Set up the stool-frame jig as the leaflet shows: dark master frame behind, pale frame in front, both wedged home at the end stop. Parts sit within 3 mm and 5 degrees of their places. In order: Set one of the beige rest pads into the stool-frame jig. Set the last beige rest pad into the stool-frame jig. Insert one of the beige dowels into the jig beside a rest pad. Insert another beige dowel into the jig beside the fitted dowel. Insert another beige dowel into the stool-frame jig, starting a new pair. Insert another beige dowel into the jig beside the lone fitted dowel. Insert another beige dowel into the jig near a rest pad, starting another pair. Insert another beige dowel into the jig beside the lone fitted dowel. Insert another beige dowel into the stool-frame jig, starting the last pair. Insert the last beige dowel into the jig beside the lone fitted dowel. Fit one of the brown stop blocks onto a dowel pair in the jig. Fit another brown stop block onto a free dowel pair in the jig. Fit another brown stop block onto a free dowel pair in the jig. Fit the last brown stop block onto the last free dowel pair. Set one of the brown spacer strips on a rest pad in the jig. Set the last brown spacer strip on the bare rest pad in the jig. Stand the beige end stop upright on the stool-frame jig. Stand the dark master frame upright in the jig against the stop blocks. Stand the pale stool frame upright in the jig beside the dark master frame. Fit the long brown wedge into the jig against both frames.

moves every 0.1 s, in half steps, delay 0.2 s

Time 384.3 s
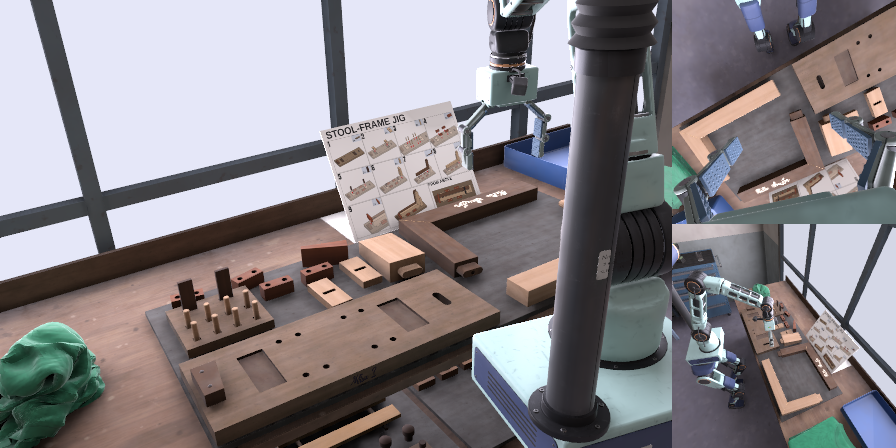C525 R575607537500600501404500471138e580508453

hold
B501502502
B502506506
B504512512
B506518518
B508523523
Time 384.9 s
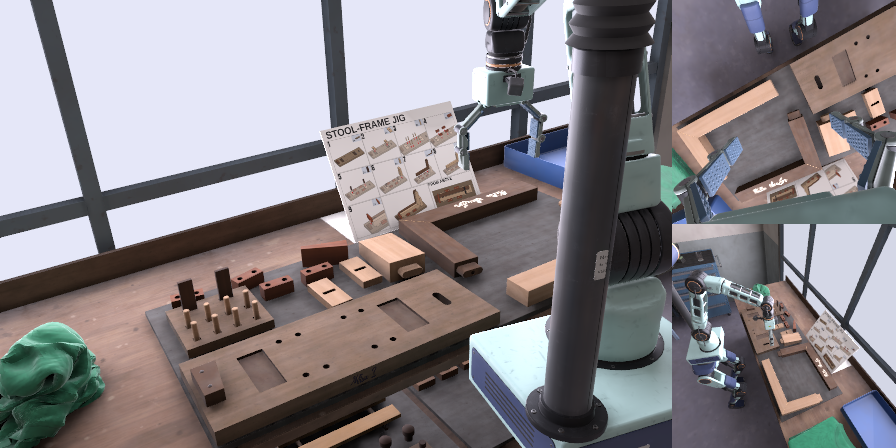C525 R572607537499600501405500470138e579508453

B509527527
B510531531
B511534535
B512536536
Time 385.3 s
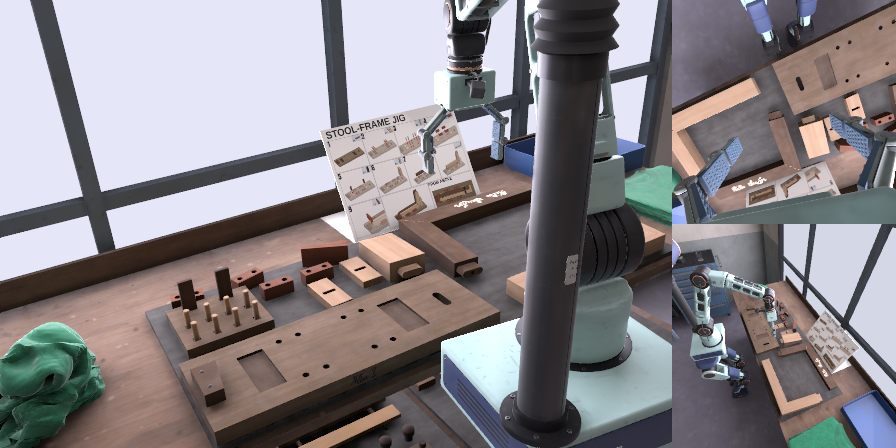C525 R552607535499600501407500463138e567508453

B512536536
B511536536
B510534534
B510531532
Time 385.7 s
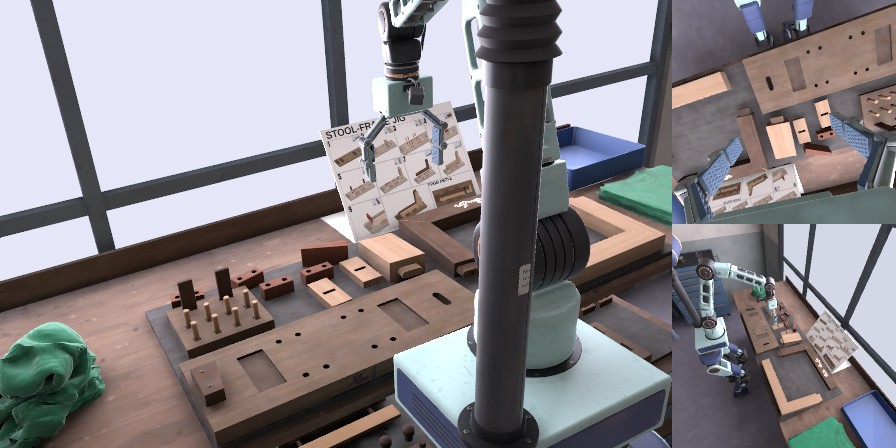C525 R527607532500600501411500454138e547508450

B509527528
B508523524
B506518518
B504513513
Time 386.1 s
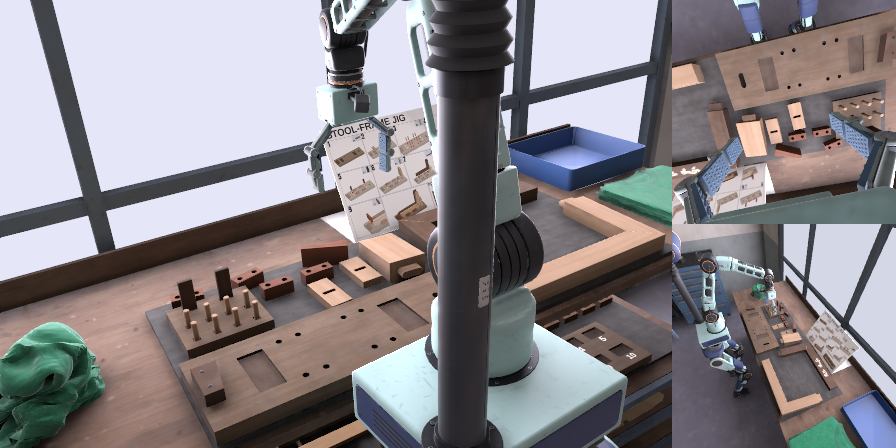C525 R499607524500600501416500445138e530508446

B502507507
hold
hold
hold
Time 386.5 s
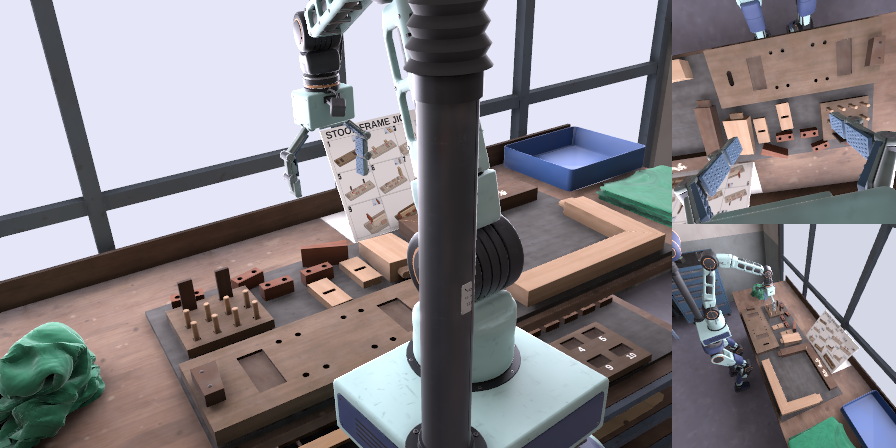C525 R491607521500600501418500442138e522508444

hold
hold
R496490507500500500460
R491486521500502500460
R483510543500504500460
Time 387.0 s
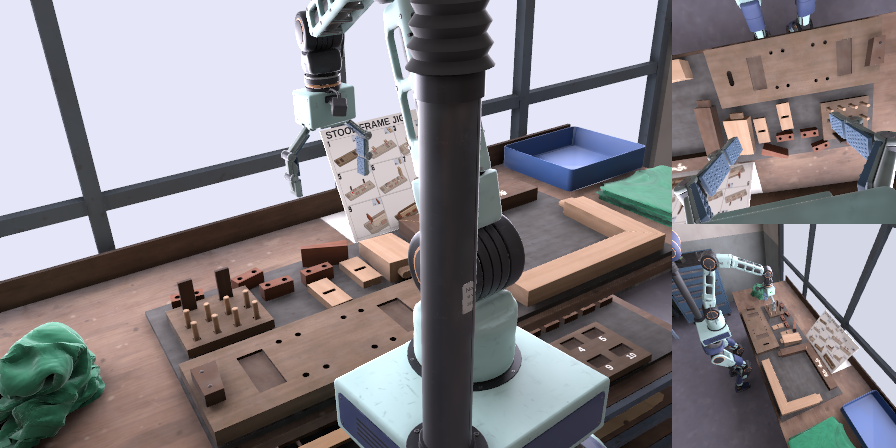C525 R491607522499600501418500442138e523508444

R476544558498506499460
R476580558498504499460
R480604546500504500461
R490616525
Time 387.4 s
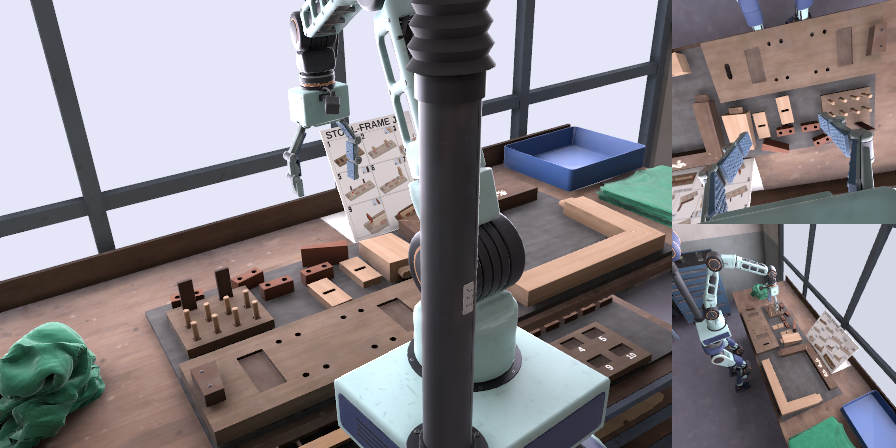C525 R489607528500600501417500444112e518512452

R495620509
R499622502
R500618500
R501616498
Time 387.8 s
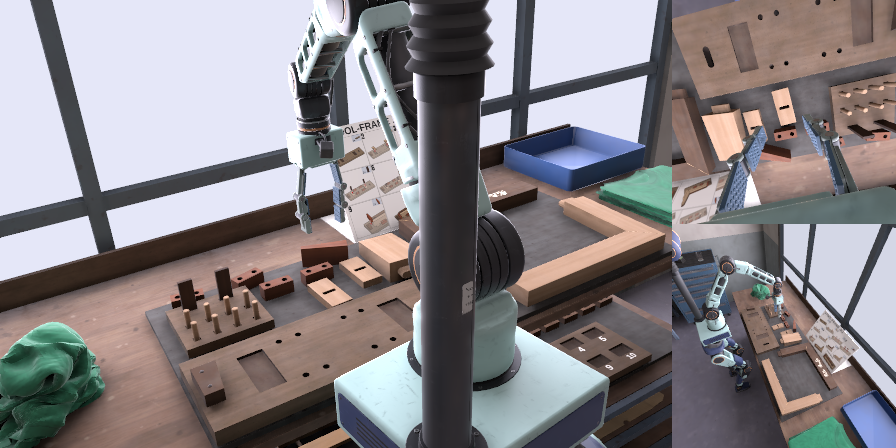C525 R485633536500600499416500446066e511520465

R500608500
R501586498
R501562498
R500530500
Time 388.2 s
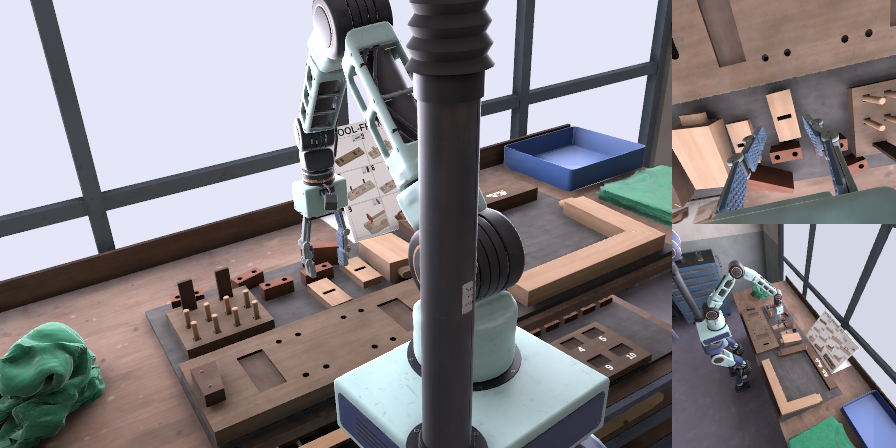C525 R485658536500600499416500446066e506529475

hold
hold
hold
hold
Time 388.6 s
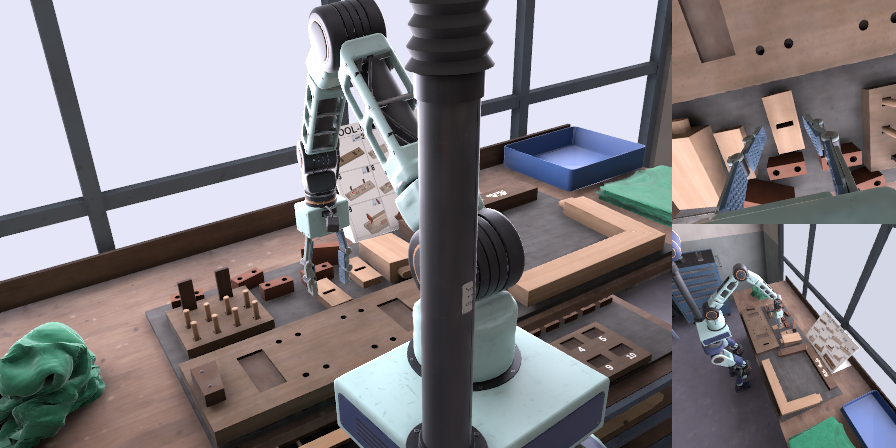C525 R485667536500600500416500446066e504534479

R500516497
R500530497500502500471
R500524497
hold
hold
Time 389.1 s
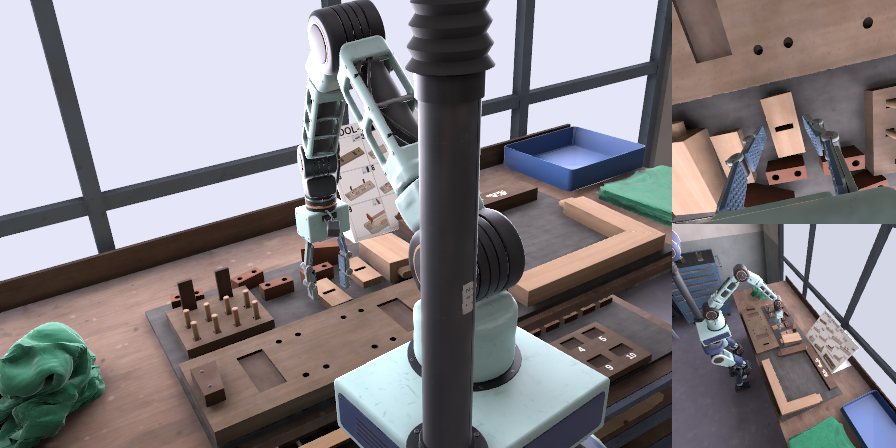C525 R485670536500600500415500447066e504535480

hold
hold
R500500500
hold
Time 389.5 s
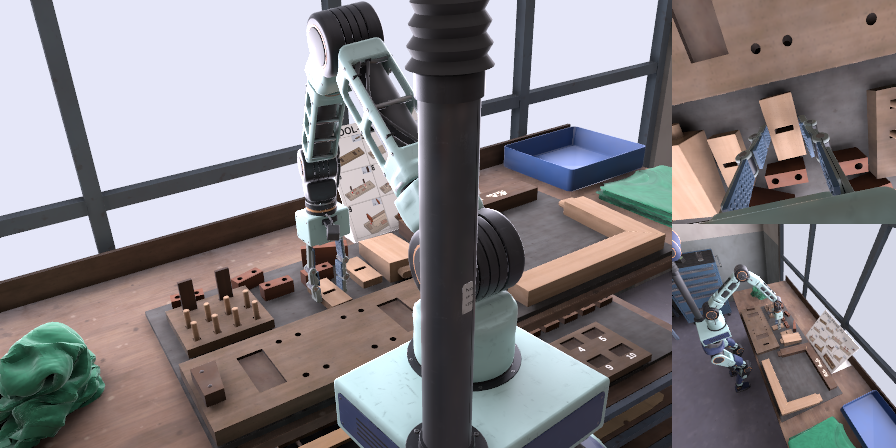C525 R485671536500600500415500447049e503536480

hold
R501476498
R508452494
R530444476
R556452458498502499500
R578468440
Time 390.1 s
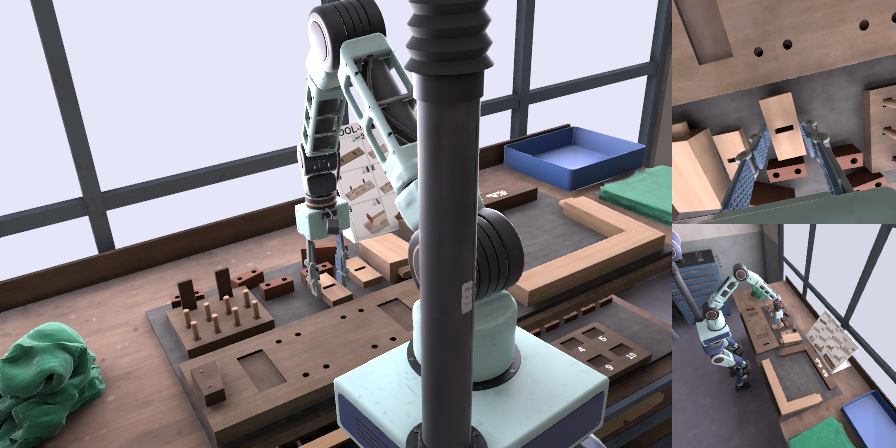C525 R485668536500600500415500447049e505532478

R595482425498502499500
R599492421497504500500
R596494424
R581496437498502499500
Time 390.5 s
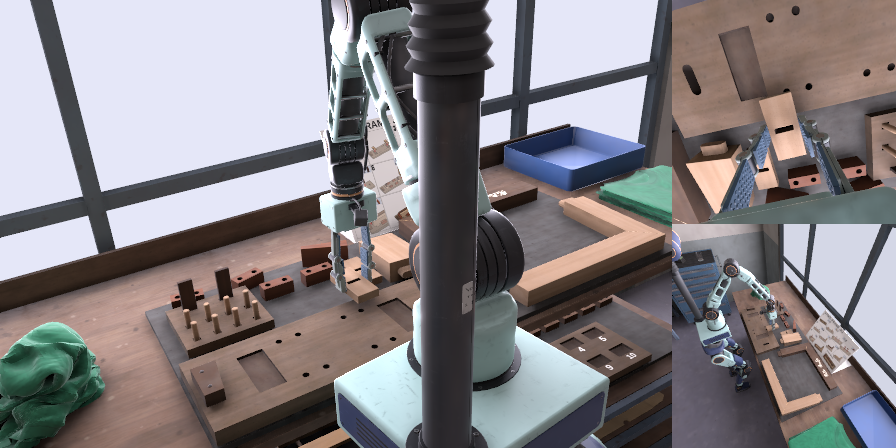C525 R502659523500600501415500448049e514521468

R559498453498502499500
R538510469
R524518483
R512518492
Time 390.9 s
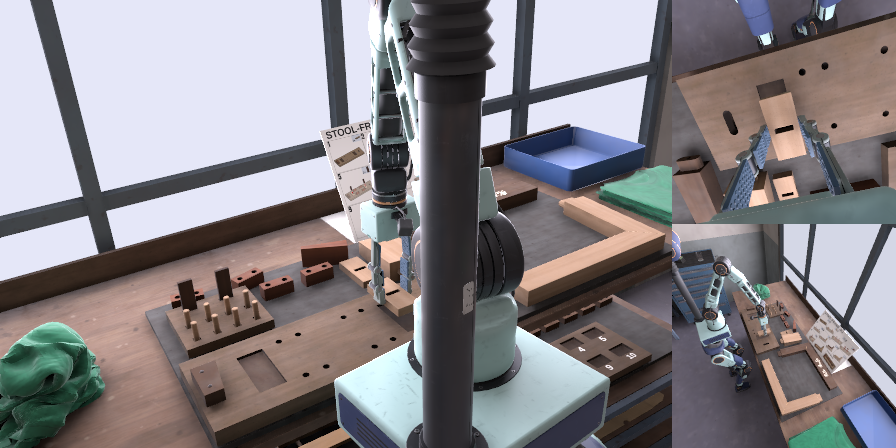C525 R518658511499600500414500450049e524515461

R504514495
hold
R500502500
hold
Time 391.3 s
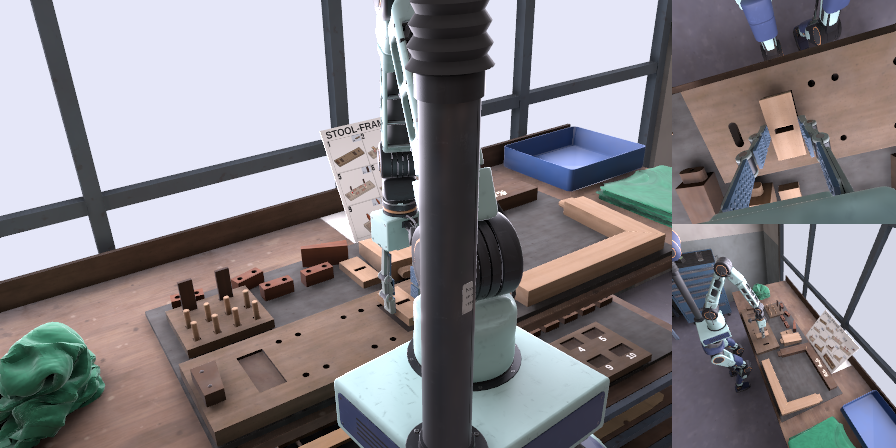C525 R523662507500600499414500450049e525516463

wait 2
R498502499498502499500
R496506499
R497510500
R500512500
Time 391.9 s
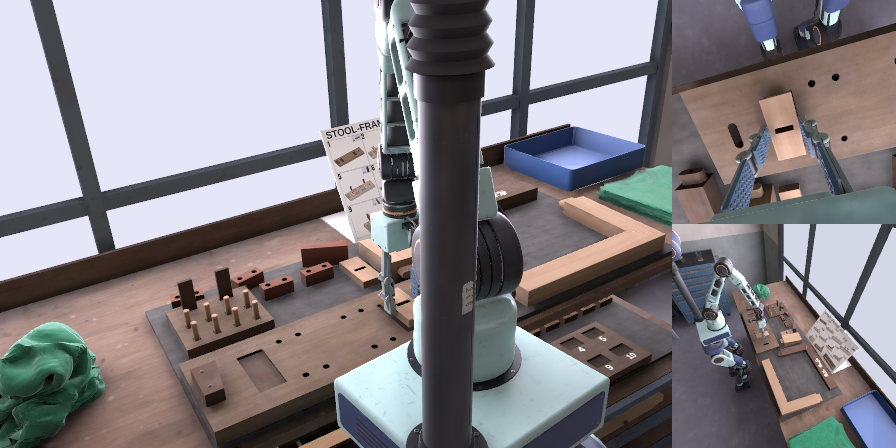C525 R522662507500600499413500450049e524516464

R500512500
R500514500
R500510500
hold
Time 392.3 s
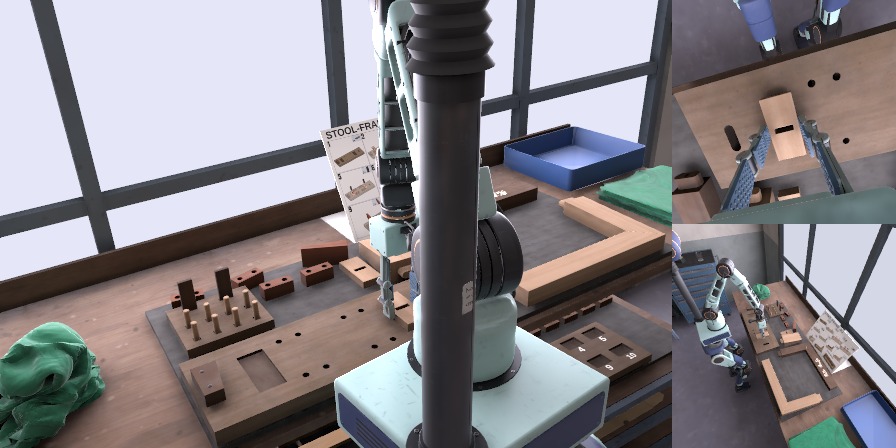C525 R522665507500600499413500451049e524517466

hold
R500504500500500500510
hold
hold
hold
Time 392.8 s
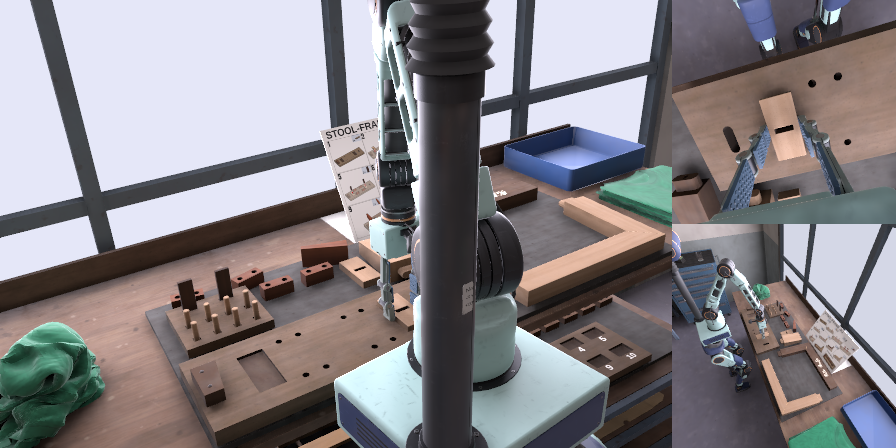C525 R522665507501600499413500451049e523518467

R500488500
R499470502
R494462513
R486470535
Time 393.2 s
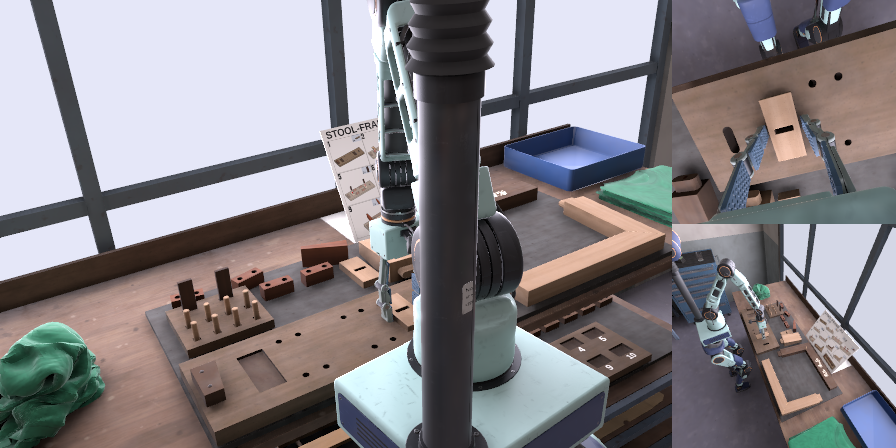C525 R522665507501600499413500451059e523518466

R475484562500500500503
R464496587
R457500602
R456500607
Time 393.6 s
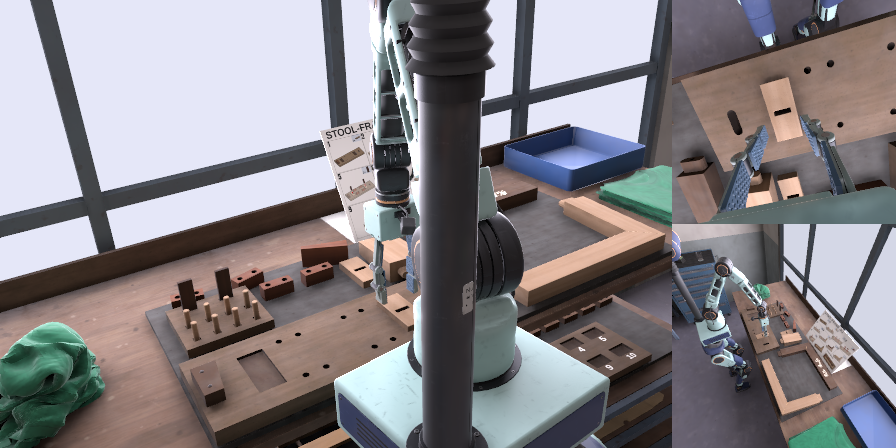C525 R519658514500600499413500451061e523517465

R457500609503500500500e468548551
R454502612
R454502610
R455500611503498503500
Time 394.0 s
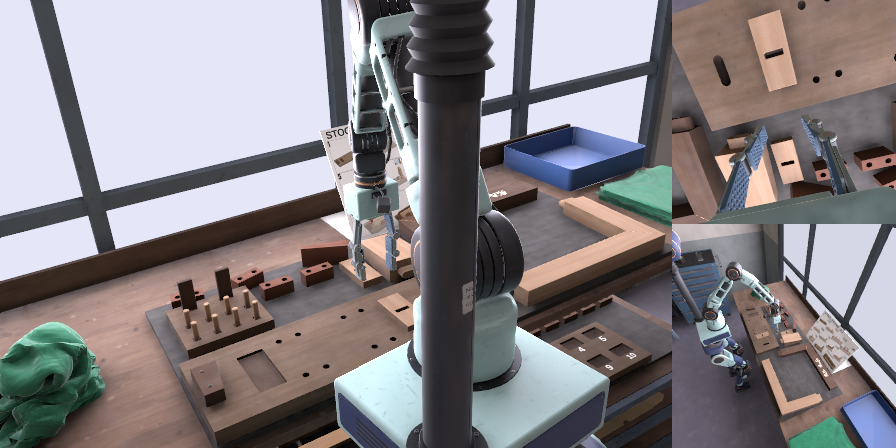C525 R510658537501600498413500451062e516526476

R459508601
R465524583
R477534556
R489540530
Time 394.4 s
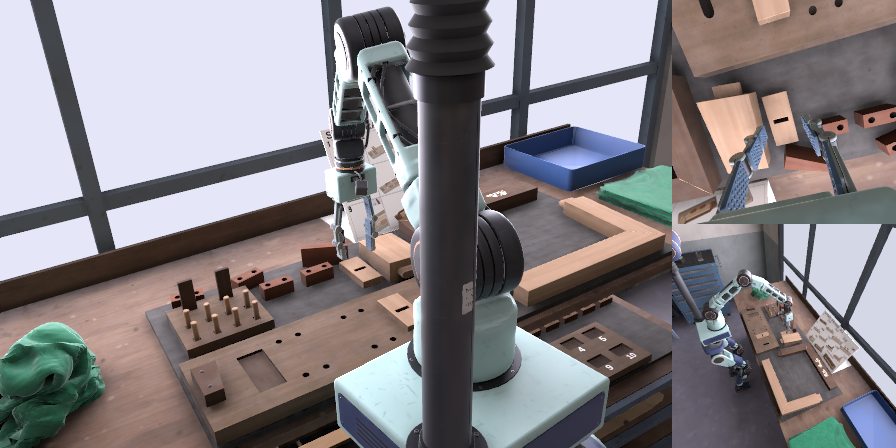C525 R501658558500600499413500450062e512541489

R497532510
R499516502
hold
hold
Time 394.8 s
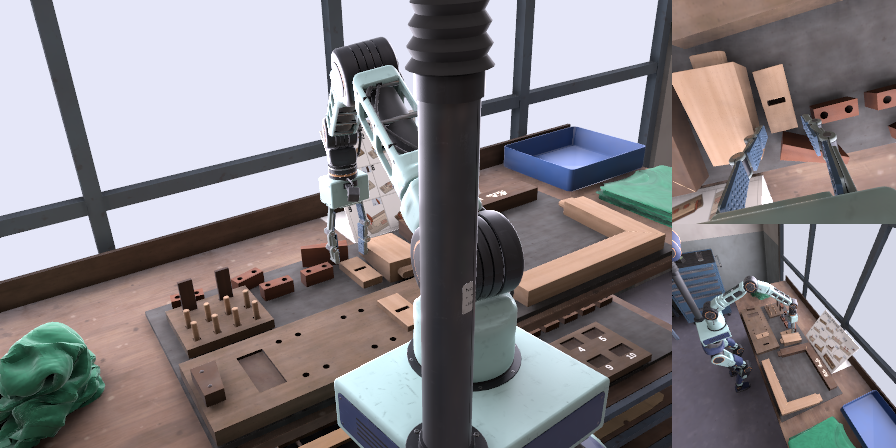C525 R496667568500600499413499450062e510551495

hold
hold
R500518500
R501532498501502498475
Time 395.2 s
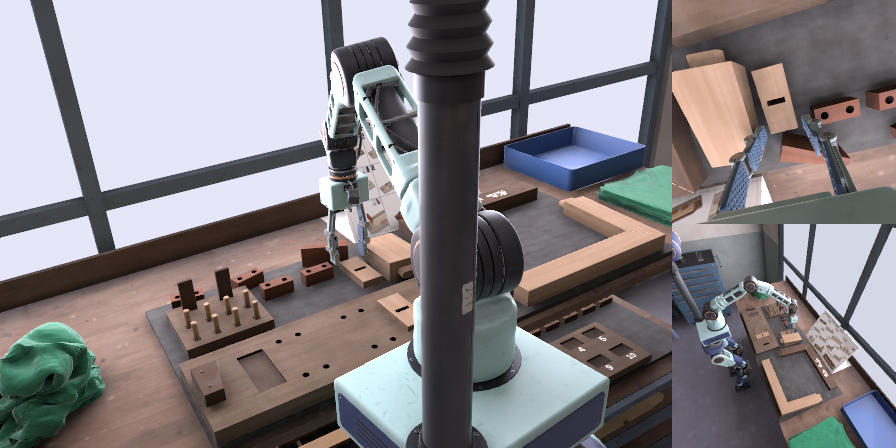C525 R496667568500600500413500450062e510551495

R501526498
hold
hold
hold
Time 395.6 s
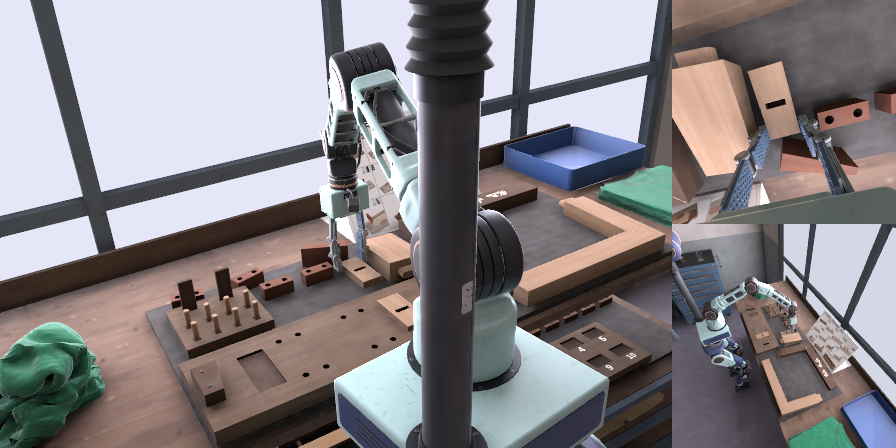C525 R496672568500600500413500451050e509553496

hold
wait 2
R499478502
R499456502
R500442500
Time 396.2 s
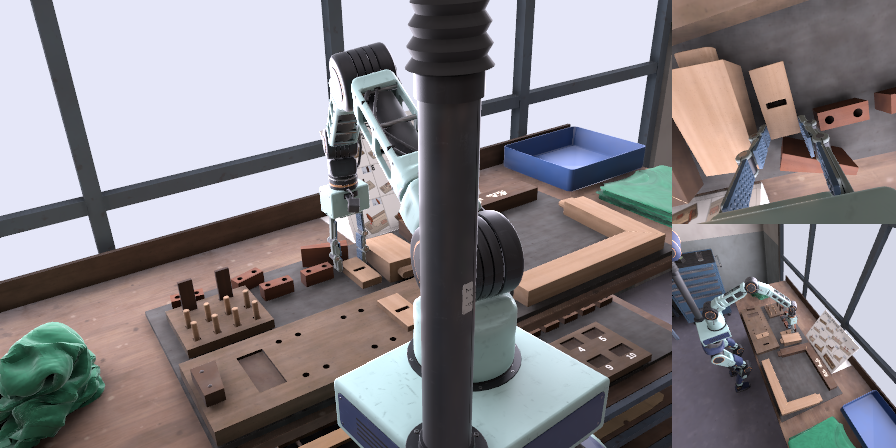C525 R496671568500600500413500451049e509553496

R501438498
R498440493
R491450482
R476472457500500500500
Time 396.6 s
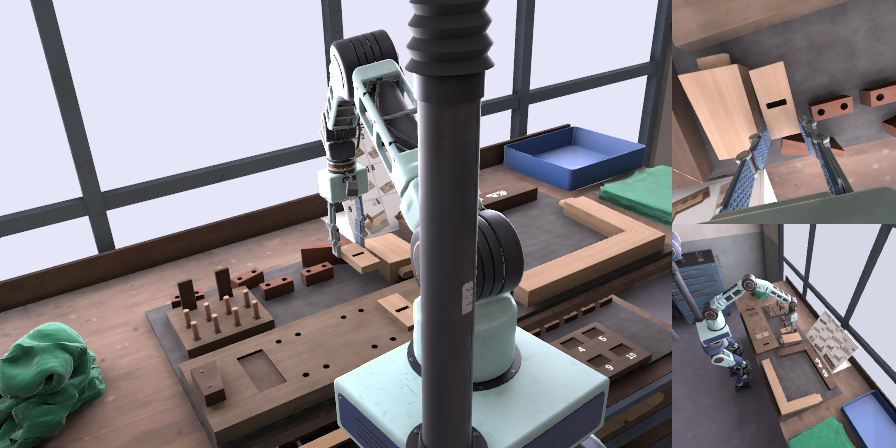C525 R496660568500600501413501451049e510547492

R464492431
R454502408
R449502398
R446504393
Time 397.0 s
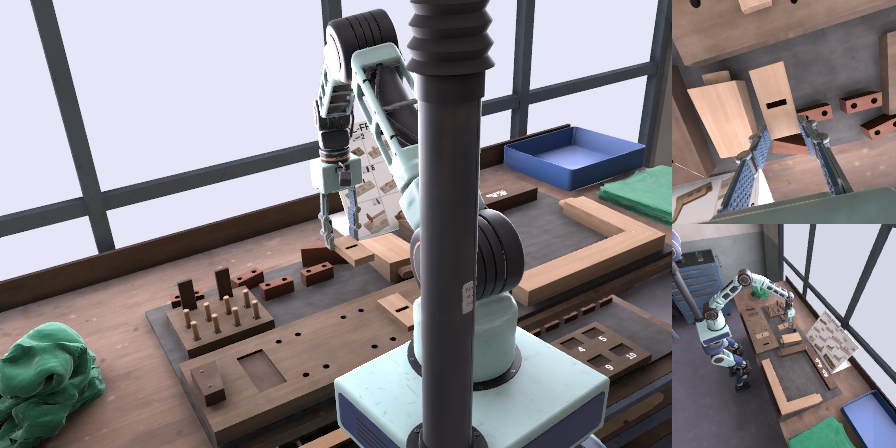C525 R493654561500600501413500451049e509538485

R445504390
R447504394
R446504393
R444506392
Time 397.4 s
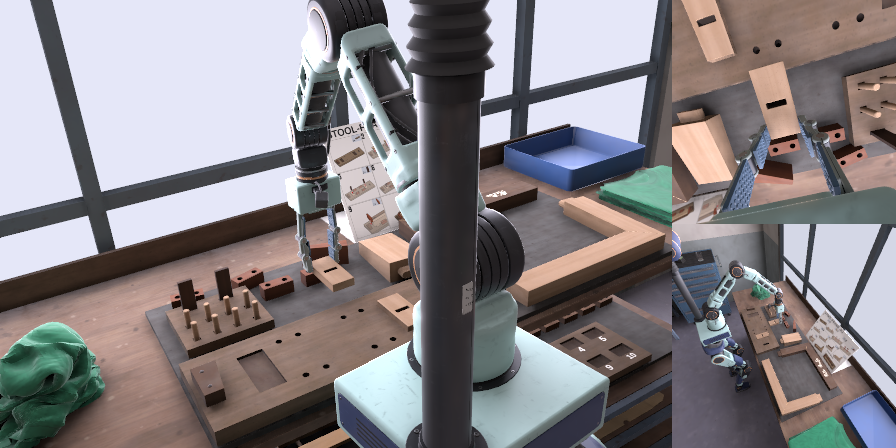C525 R480655536500600502413501451049e504528472

R446506393
R446506393499500502500
R446504393
R449504396
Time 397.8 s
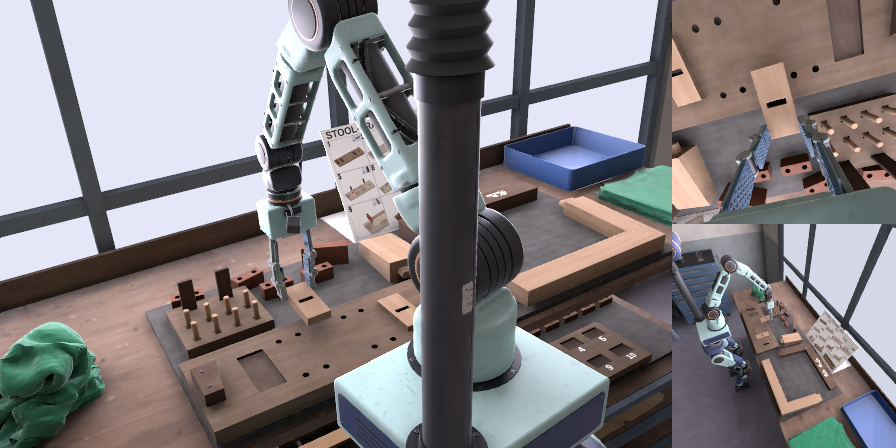C525 R470656516500600501413501451049e500522460

R447504397
R458504416
R470508442
R481516463
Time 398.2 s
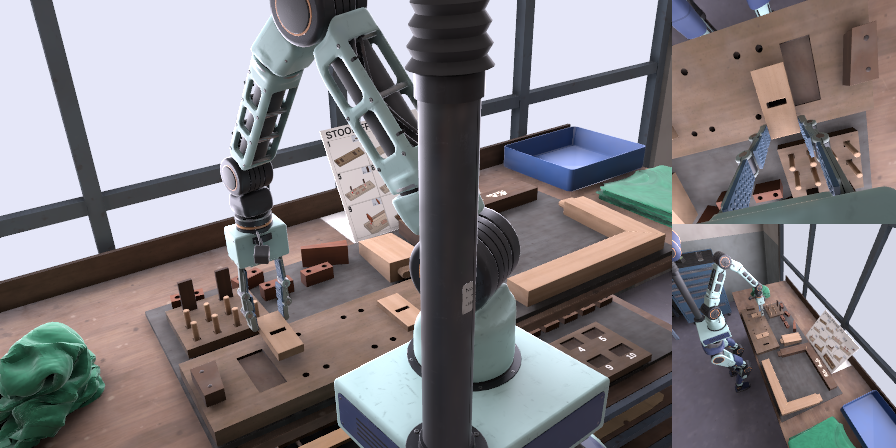C525 R458657492499600501413500451049e496519449

R488522477
R493520486
R497512495
R501506498
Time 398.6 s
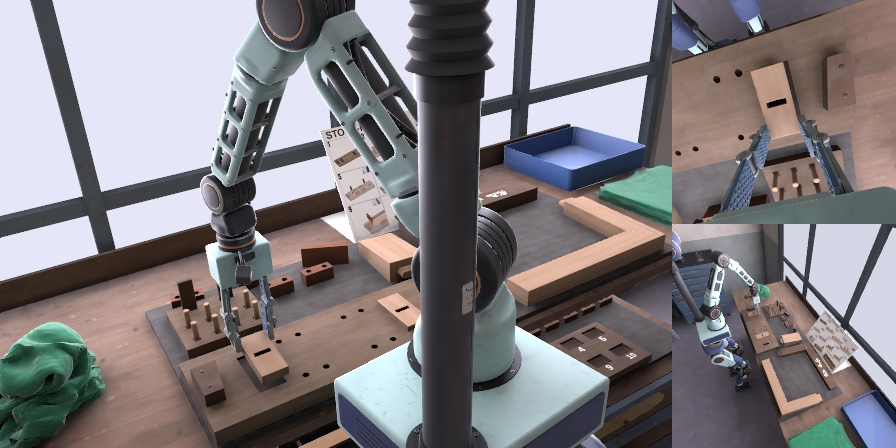C525 R452660480499600501413500451049e492520445

hold
hold
hold
hold
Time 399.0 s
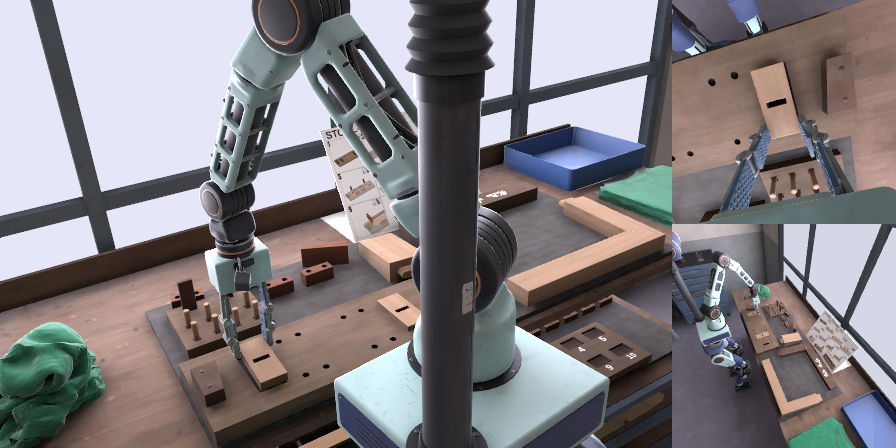C525 R452662479499600500413500451049e491520446

R497502497497498497500
R494506495493498496500e488510505
R495510496
R497512500
R500514500
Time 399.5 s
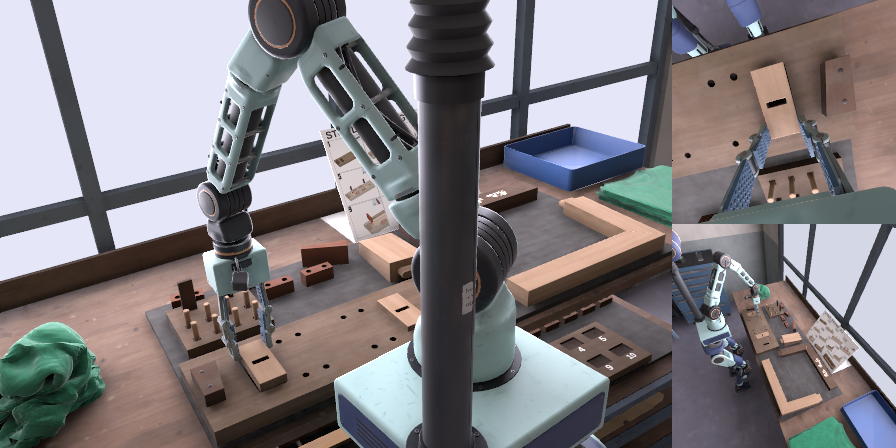C525 R451663478501600497413500450049e490522447

R501514498
R500510500
hold
hold
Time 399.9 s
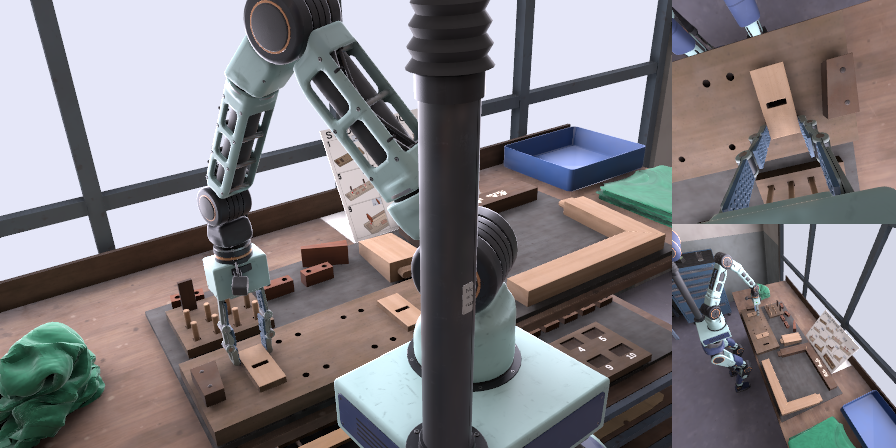C525 R451665478501600496413499450049e488523448

R500502500502500501510
hold
hold
hold
R502498501
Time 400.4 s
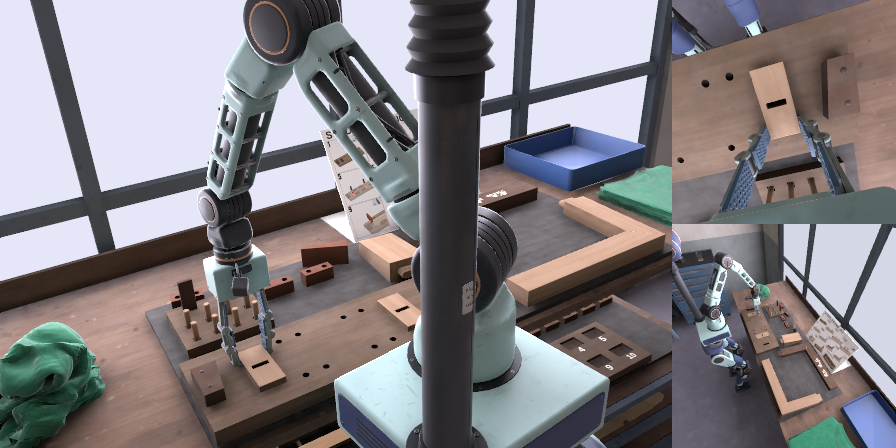C525 R451666478501600497413499450056e488524448

R500478503
R499458507500500500469
R497460532
R495472563502500501500
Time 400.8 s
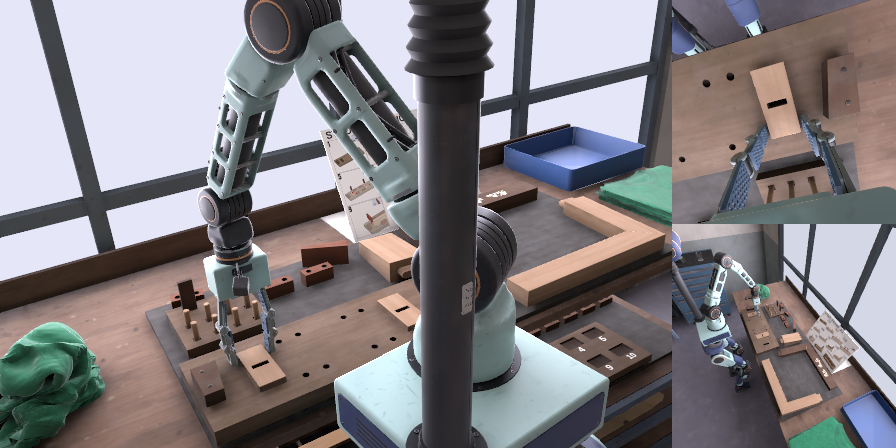C525 R451664479501600497413499450059e489522447

R491480596
R492484610503500500500
R492488613
R494492599504500501500
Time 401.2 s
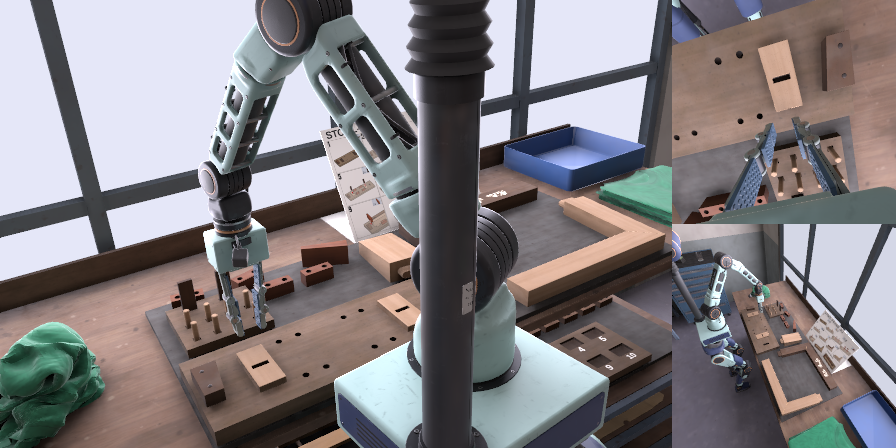C525 R450657491500600498413499450028e492522451

R497504567
R498514534
R497514513
hold
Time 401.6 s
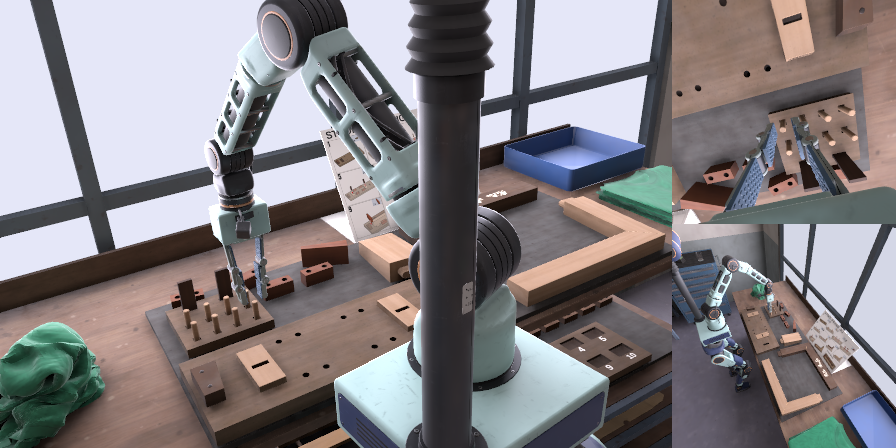C525 R449655512500600500413500450028e490528460

hold
hold
hold
R502516501500502500500
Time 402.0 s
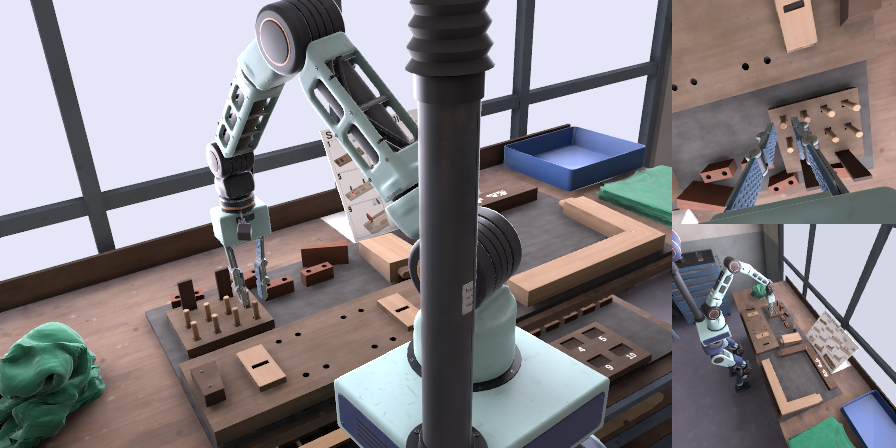C525 R448657513500600500413500450028e489529461

R502532501
R502536501
R500530500
R500518500
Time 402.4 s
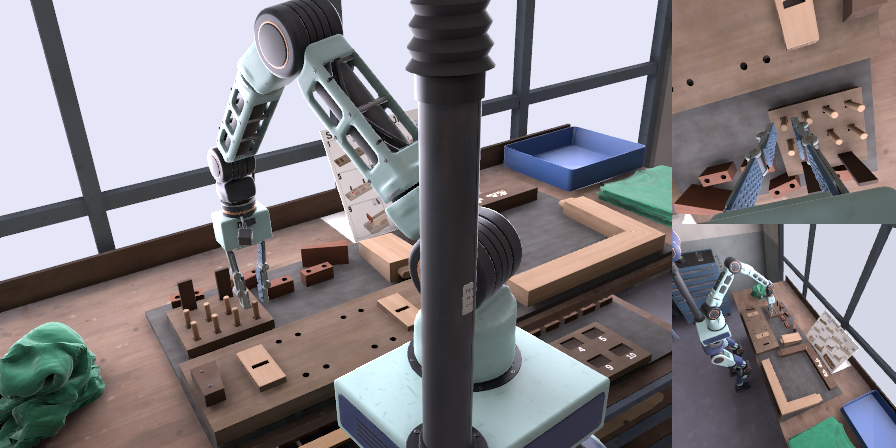C525 R448661514500600500413500451028e488531463

R500506500
R500500500
R500500500499500502472
hold
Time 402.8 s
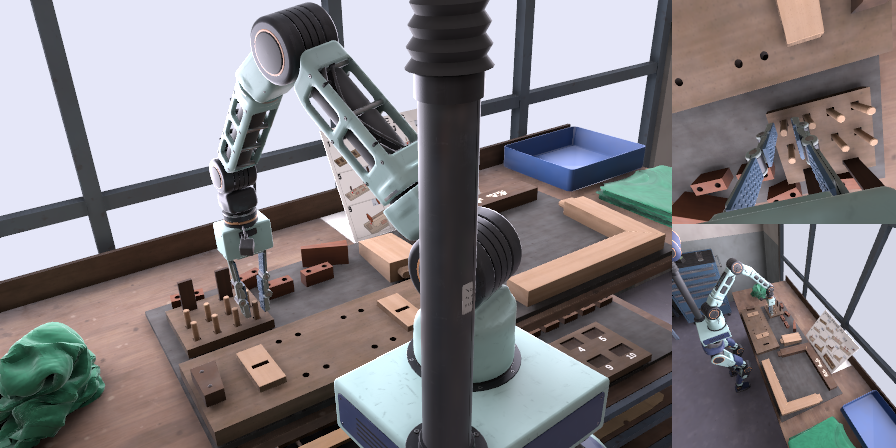C525 R448665514500600500413500451028e487533464

R500500500500500500500
hold
hold
hold
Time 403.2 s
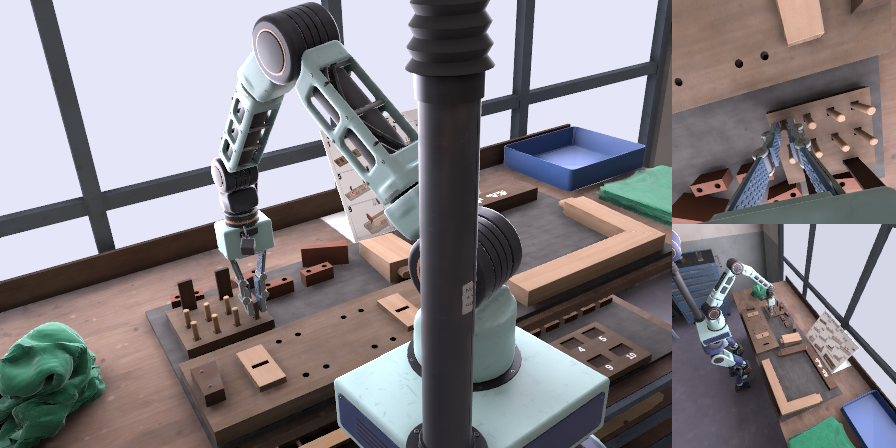C525 R448665514500600500413500451012e487533464

hold
hold
R500478500
R503458500
R521454499
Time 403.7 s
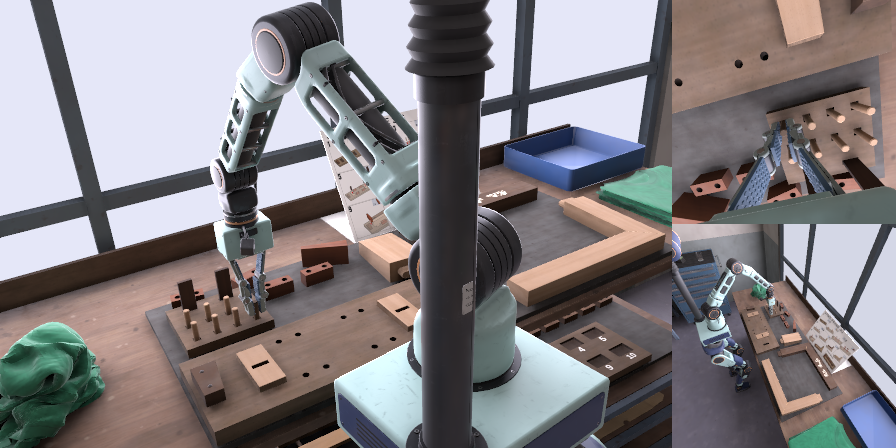C525 R448665514500600500413500451011e487533464

R544466497
R575478497
R602486493
R616490492
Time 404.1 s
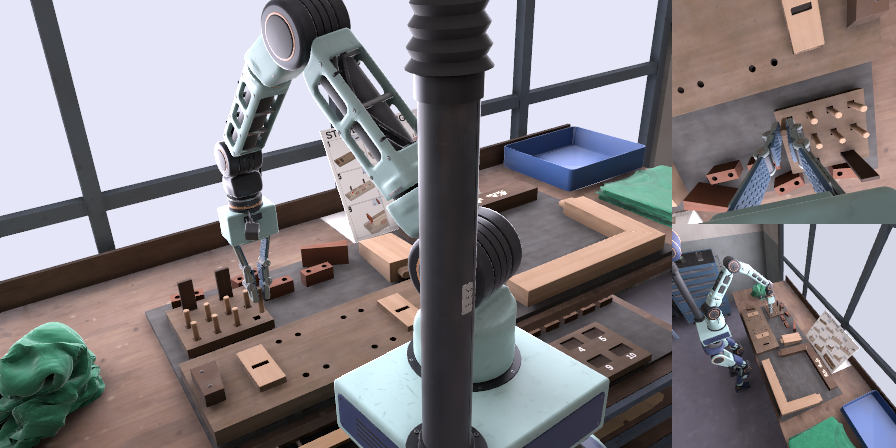C525 R453656513499600500413500451011e492527461

R623490492498500499500
R620490493
R612492493
R593496494498500499500
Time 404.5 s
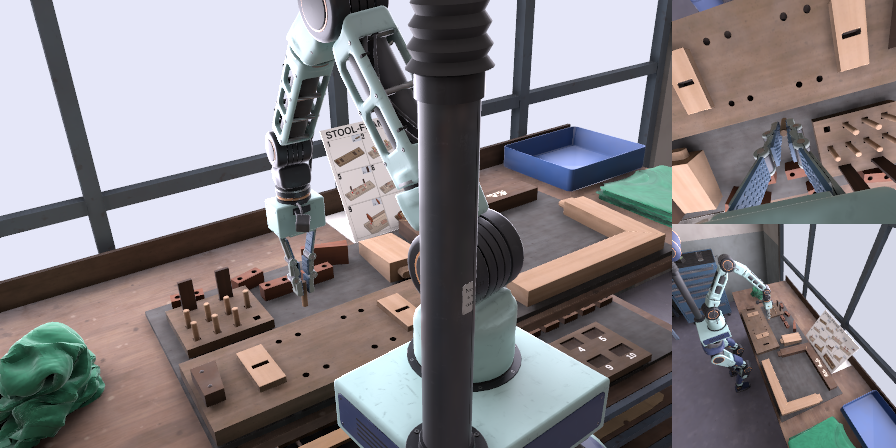C525 R477654512499600500413499451011e505519459

R568500496
R541510497
R527518499
R513518500498500499500
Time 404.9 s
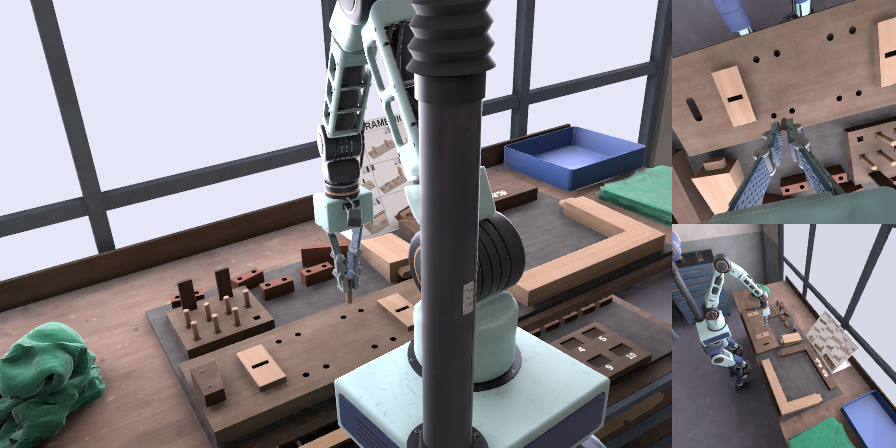C525 R498653511499600500413499451011e515515458

R504514501
hold
hold
hold
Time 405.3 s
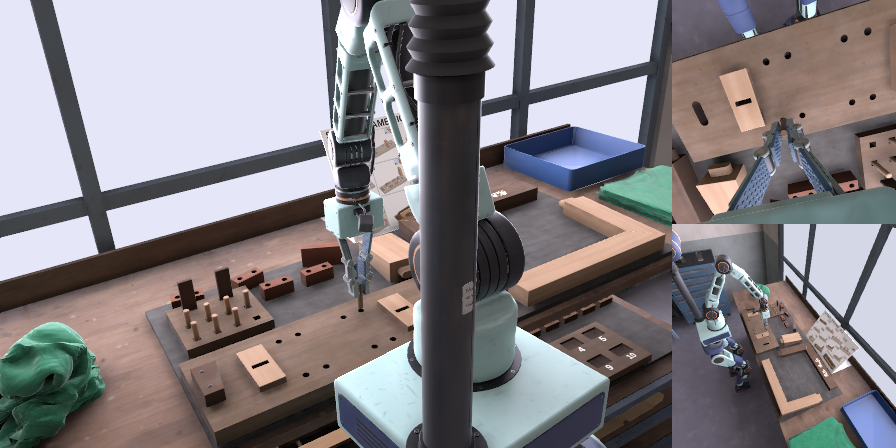C525 R501656511500600499413499451011e515516460

hold
hold
R500502503501498498500
R501506506504498498500
R500510503
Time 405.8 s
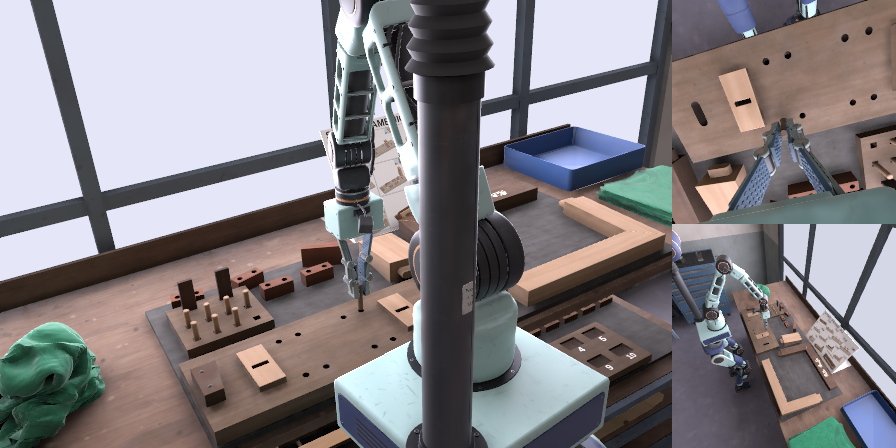C525 R501656511500600499413499451011e515516461

R500512500501500498500
R500516500
R500522500
R500526500
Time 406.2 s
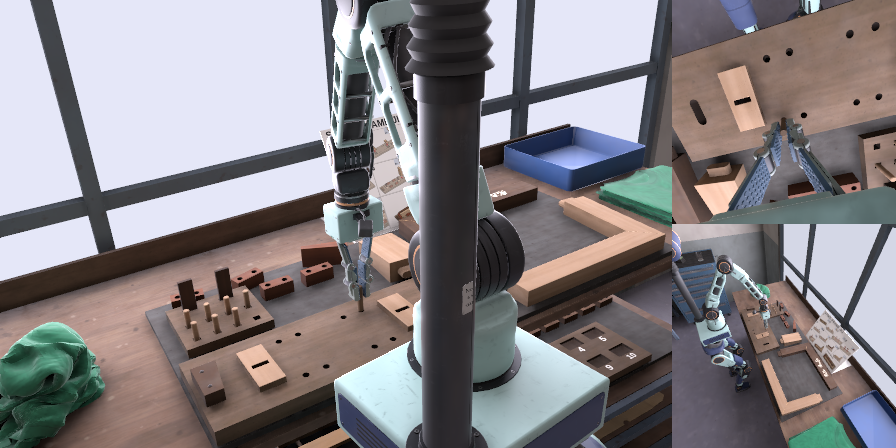C525 R501658512501600501413501450011e514517461

R500522500
R501514498
hold
hold
